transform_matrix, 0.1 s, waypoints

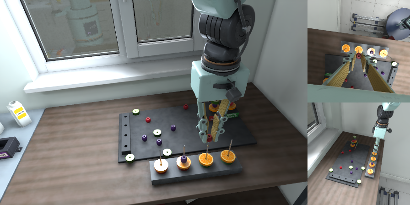R 679 -349 181, 0 0 -100, -53 85 0, 22. Base. Camera 218 -412 659, 69 38 -61, 43 -90 -7
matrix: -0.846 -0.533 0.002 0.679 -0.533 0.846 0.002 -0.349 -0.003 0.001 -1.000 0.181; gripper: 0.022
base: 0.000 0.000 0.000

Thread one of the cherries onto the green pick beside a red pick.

matrix: -0.846 -0.534 0.000 0.678 -0.534 0.846 -0.002 -0.349 0.001 -0.002 -1.000 0.167; gripper: 0.019
